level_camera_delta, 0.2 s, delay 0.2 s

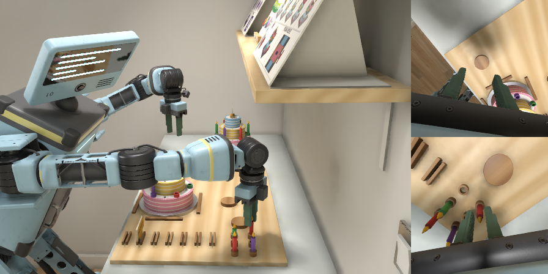R 118 600 1023, -1 100 0, 54 0 84, 21. L -131 479 1493, 1 100 0, 67 0 -74, 50. Base. Camera 676, -1 32 95, 100 2 0

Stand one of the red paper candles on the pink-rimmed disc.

R500521500500500500500 L500500500500500500500 B500500500
